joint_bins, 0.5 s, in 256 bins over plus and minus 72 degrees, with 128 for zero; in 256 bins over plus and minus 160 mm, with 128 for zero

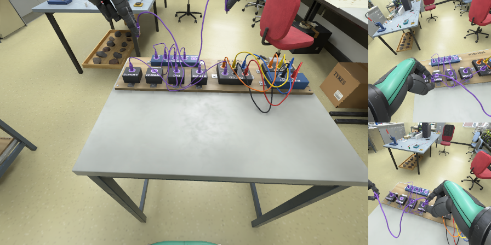R joints 111 47 -76 91 87 -65 61, 619 -108 292, 4 54 -84, 100 -6 1, 2, tips 14 35 125, 16 59 127, 7 45 65, -10 42 58, -22 41 53. L joints 117 47 -89 94 80 -69 72, 618 126 233, 4 -38 -92, -97 -22 5, 2, tips 14 -35 124, 15 -60 126, 7 -45 64, -10 -42 58, -21 -41 52. Torso joints 199. Base. Head 0 40. Camera 160 0 401, 64 0 -77, 0 -100 0

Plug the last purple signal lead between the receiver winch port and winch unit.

128 128 128 129 128 128 129 0 128 128 128 128 128 128 128 128 128 128 128 128 128 128 128 128 129 128 129 128 128 128 0 128 128 128 128 128 128 128 128 128 128 128 128 128 128 128 128 185 124 128 128 128
